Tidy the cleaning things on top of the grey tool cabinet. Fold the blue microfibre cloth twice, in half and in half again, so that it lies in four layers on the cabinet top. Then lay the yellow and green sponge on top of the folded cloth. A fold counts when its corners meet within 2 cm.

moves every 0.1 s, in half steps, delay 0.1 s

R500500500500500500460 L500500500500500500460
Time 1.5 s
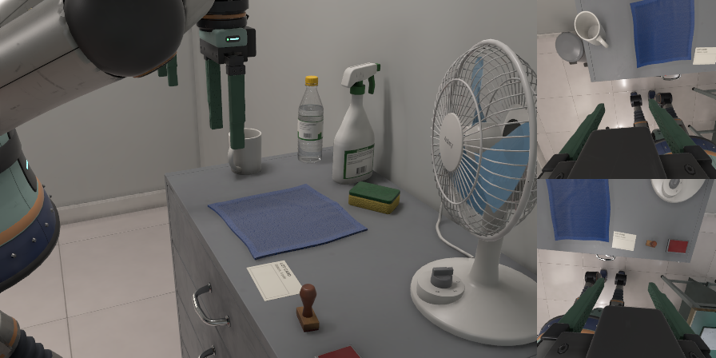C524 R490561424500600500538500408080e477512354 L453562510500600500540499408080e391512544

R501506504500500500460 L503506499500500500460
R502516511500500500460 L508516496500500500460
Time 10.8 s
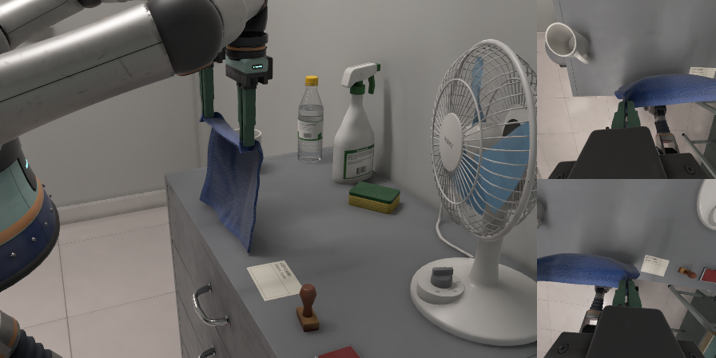C524 R497579463499600500545500411004e481521393 L475579503499600500545500411003e412518535

R572570536505502491500 L571572533503500491500
R562572530507502486500 L562572530508500484500
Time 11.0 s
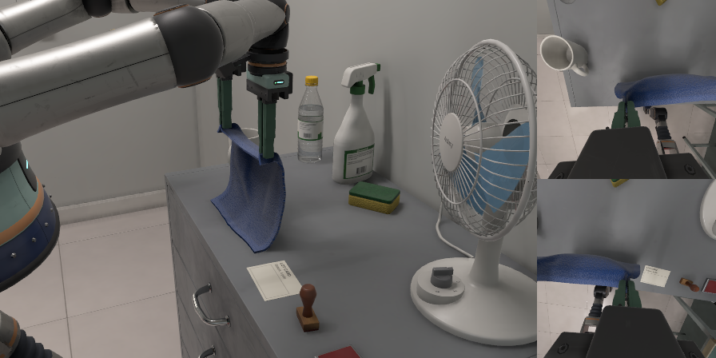C524 R505587467499600500545500411004e480527400 L483587507499600500545500411003e417523532

R547572523508500482500 L547570523508500482500e512528496
R538576519508500482500 L538574518508500484500
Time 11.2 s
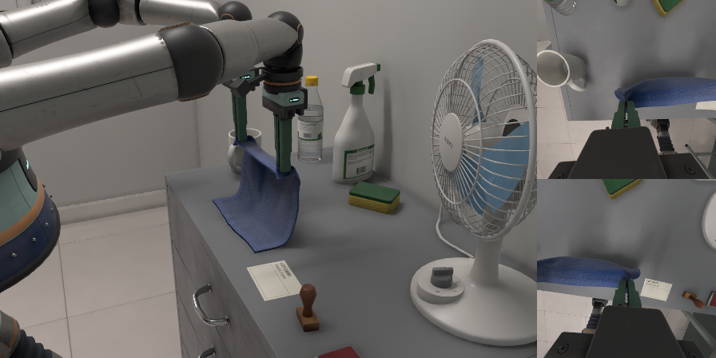C524 R512595470504600502545500411004e479532404 L490594510504600503545500411003e420528530

R521568512506500489500 L522568510504500489500
R505556504 L506558502501500496500
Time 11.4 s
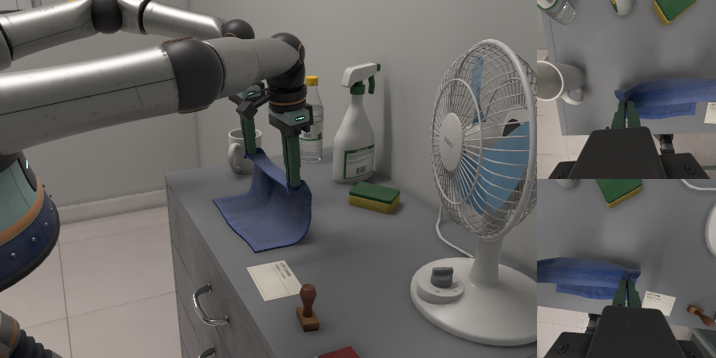C524 R516603472511599505545499411004e479536405 L494603512510599505545500411003e421531530

R491540495499500504500 L491540495499500504500
R482528492495500509500 L482526490495500509500
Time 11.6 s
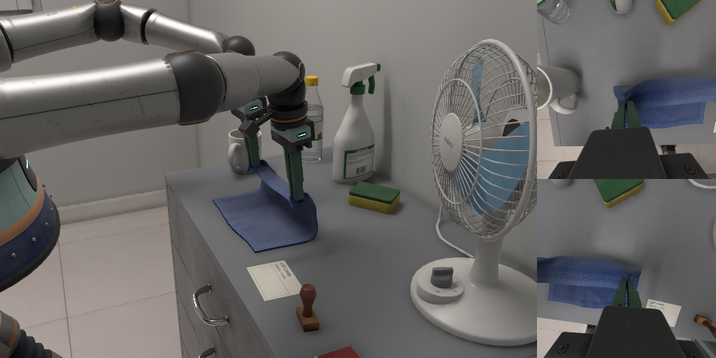C524 R517609473512599506545500411004e480539405 L495609513512599506545500411003e422534530

R486514493497500508500 L487514494
hold
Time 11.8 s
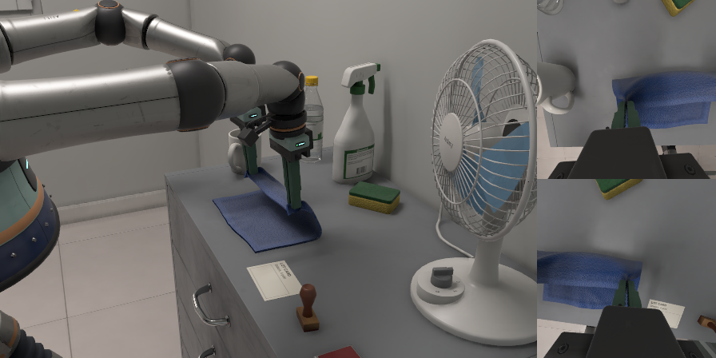C524 R515613472509599504545500411004e479541406 L493612512509600504545500411003e422536530

L498500499
hold
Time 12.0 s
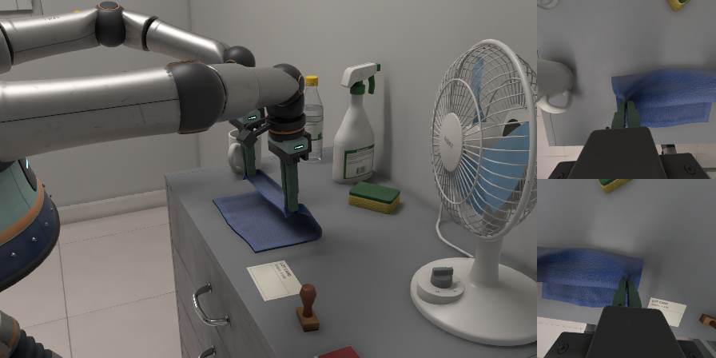C524 R515613471508600504545500411004e480541405 L493613512508600504545500411003e422536530

hold
hold
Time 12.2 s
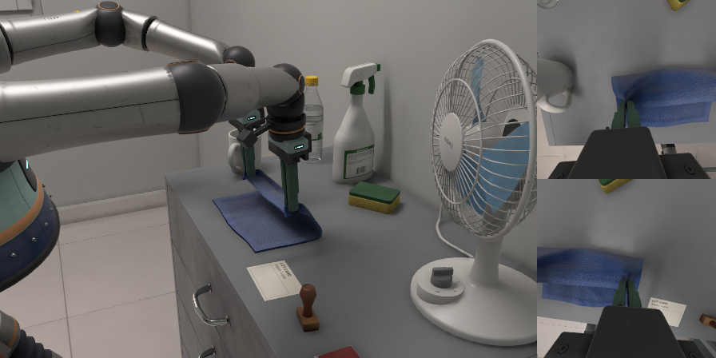C524 R515613472508600504545500411004e480541405 L493613511508600504545500411003e422536530

R493502495499500502500 L493502495499500502500
R484508490497502503500 L484506490499500504500
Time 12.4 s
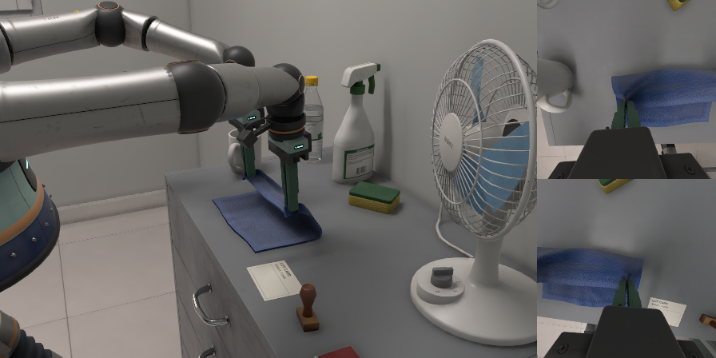C524 R514613471508600504545500411004e480541405 L492613511508600504545500411003e422536530

R474514484496502505500 L472514484498502506500
R463518479495502507500 L461520478497502508500e493500508
